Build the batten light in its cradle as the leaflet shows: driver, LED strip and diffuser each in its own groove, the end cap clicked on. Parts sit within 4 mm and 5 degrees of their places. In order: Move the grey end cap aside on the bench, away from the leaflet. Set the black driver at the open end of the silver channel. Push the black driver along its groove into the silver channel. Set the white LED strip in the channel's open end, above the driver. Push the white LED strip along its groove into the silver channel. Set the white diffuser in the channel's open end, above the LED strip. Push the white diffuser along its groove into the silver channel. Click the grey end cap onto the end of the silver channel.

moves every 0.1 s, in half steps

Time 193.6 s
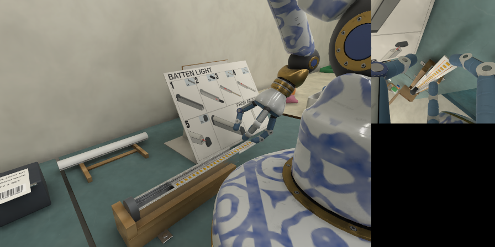C523 R542565382442581490553529420058t500463646i532519647m468519647e538449365

R437498450
R442498451
R447498456
R461500469
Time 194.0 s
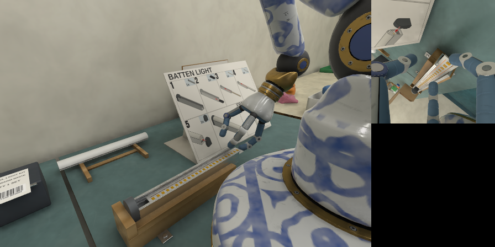C523 R530565373442581490553529420058t500463646i532518647m468519647e532444359

R472500478
R481500484
R487500489
R492500494
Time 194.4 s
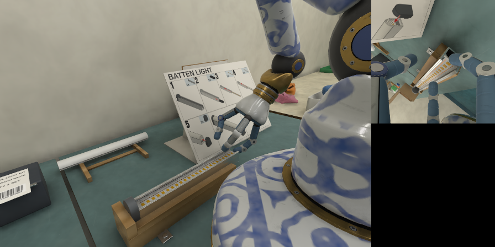C523 R526565370442581490553529420058t500463646i532518647m468519647e530442357

hold
hold
R500498500501500502500
hold
hold
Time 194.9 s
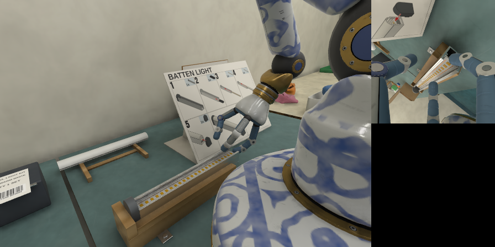C523 R526565369441580490553529420058t500463646i532518647m468519647e530442357

R510496508t500497500i503502500m497501500
R519490518t500496500i504502500m496502500
R525482523502496499500t500496500
R520476522508492498500i502501500
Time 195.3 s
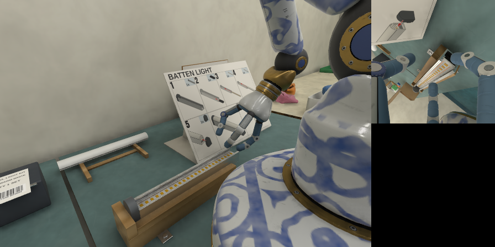C523 R529563372441580490554530421065t500459646i535520646m465520647e532442357

R493468512519480495500
R460458498533464491500
R423452483546446488500
R398448473556434483500
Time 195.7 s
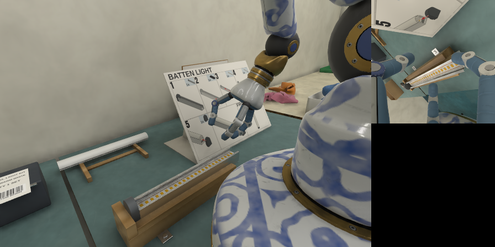C523 R522555373448585495573541445066t500459646i536520646m465520647e530431343

R385454470557428481500
R381464471555424479500
R379478482552422478500
R378492493552420478500
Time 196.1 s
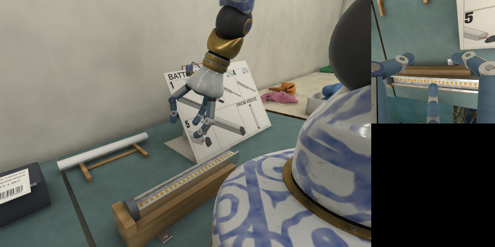C523 R498548368462592506592537509066t500458646i536520646m465521647e529422321

R382508506548420477500
R383522520543418474500
R381528535534418472500
R381528544528420472500
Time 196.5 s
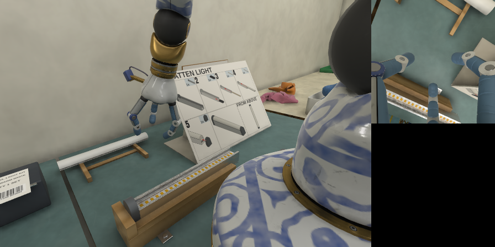C523 R474551372473595515572510568066t500458646i536520646m465521647e514427319

R386528553520418472500
R392526561513414472500
R402526567507414471500
R409526569503412472500
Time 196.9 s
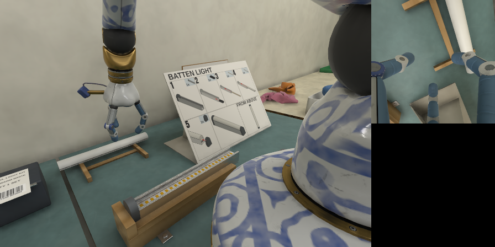C523 R450556384485598512519491598066t500458646i536520646m465521647e494442324

R417528571500410475500e444602569
R426530571496412478500e456614578
R438534564494422483500e471618578
R452540554493434487500
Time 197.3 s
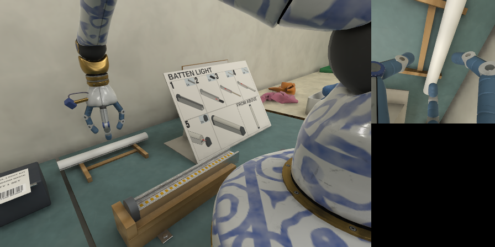C523 R434562397497600504457495590066t500458646i536520646m465521647e484466338

R470538537494456493500
R487532520496480499500
R496518507498492501500
hold
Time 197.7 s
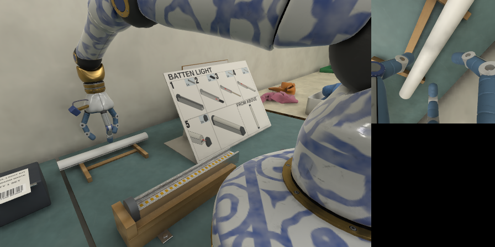C523 R430569402500600500438500579066t500458646i536520646m465521647e483480346

hold
hold
R500510494
R499524488501500502500
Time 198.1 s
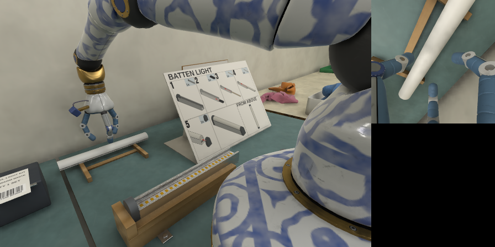C523 R430570402500600500438500578066t500458646i536520646m465521647e483480346

R499542490
R499552496
R500550500
R501534502
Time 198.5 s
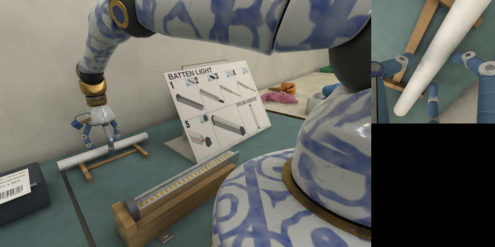C523 R429579400500600500438500578066t500458646i536520646m465521647e482485346

R502516499
hold
R500500500
hold
Rt500502500i498499500m502499500
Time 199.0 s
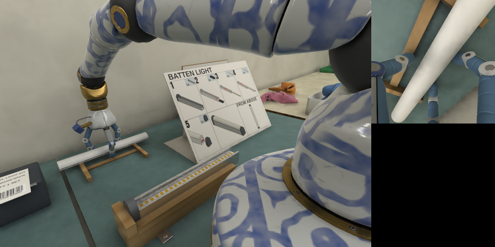C523 R429582400499600500438500578066t500458646i536520646m465521647e482486346

Rt500508500i493496500m507496500
Rt500511500i490494500m510494500
Rt500511500i490494500m511494500
Rt500511500i490494500m510494500
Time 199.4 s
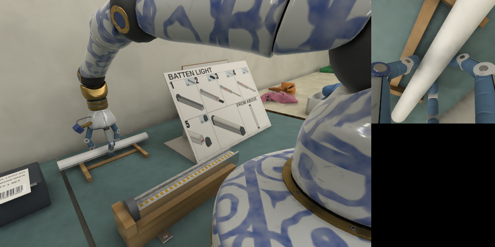C523 R429582400499600500438500578046t500469646i527515647m473515647e482486346

Rt500502500i496498499m504498499
R500498500t500502499i497498498m502498498
R500492500
R500482500t500506499i496497499m504497499
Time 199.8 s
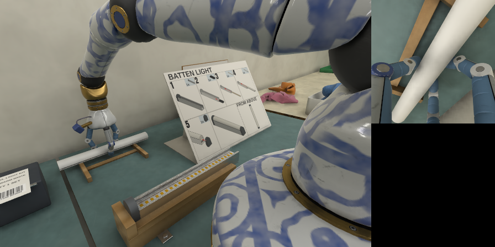C523 R429581400499600500438500578039t500471646i523514646m477514646e482486346

R500468500
R500456500
R502458499
R502468499
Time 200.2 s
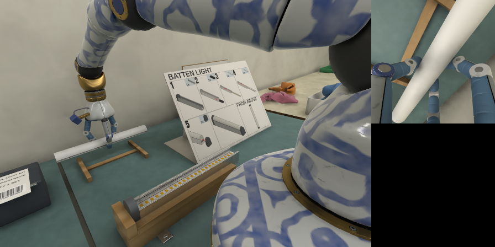C523 R429573400499600500438499578037t500472647i522514646m479514646e482480346

R500484500
hold
hold
hold
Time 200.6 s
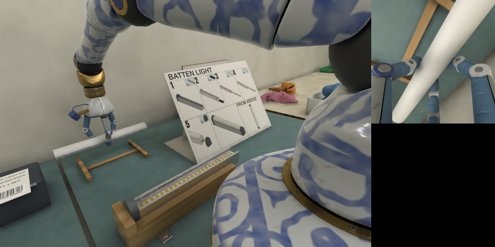C523 R429572400499600500438499578037t500472647i522514646m479514646e482479345

R505488495500508500500
R513474488501520502500
R526452481501536504500
R540434473500550506500i498496499m502496499
